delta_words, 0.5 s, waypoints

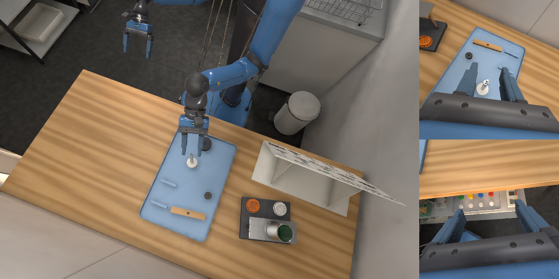R -276 797 676, -19 71 -68, -96 1 27, 94. L -19 711 197, -6 64 -76, -100 -1 8, 42. Base. Camera 1761, 6 95 32, 100 -6 0

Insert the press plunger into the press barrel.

R near 1 L left 3 down 66 near 2 tipaway 0 B500500500
